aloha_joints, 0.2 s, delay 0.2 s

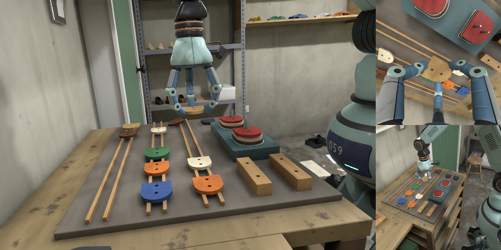R joints -1 18 107 -1 46 -88, 454 7 116, 1 -1 -100, 1 100 0, 48, tips 0 -32 146, 28 16 147, -28 16 146. Torso joints 274. Base. Camera 525 537 229, -10 -96 -28, -99 12 -7
[-0.018, 0.322, 1.868, -0.011, 0.802, -1.534, 0.34, 0.000, -0.032, 0.146, 0.028, 0.016, 0.147, -0.028, 0.016, 0.146, 0.274, 0.000, 0.000, 0.000]

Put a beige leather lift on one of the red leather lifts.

[-0.105, 0.154, 2.153, -0.028, 0.696, -1.435, 0.23, 0.000, -0.016, 0.141, 0.008, 0.005, 0.138, -0.009, 0.005, 0.138, 0.274, 0.000, 0.000, 0.000]
